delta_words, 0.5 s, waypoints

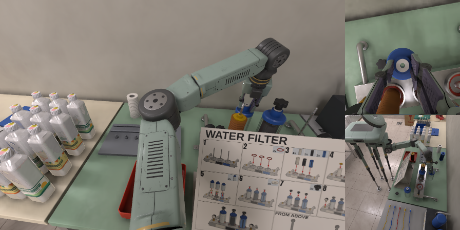R 309 374 558, 10 94 33, 96 0 -29, 33. Base. Camera 545, 0 61 79, 100 0 0

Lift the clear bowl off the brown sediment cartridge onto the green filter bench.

R tipaway 0 open 11 B500500500
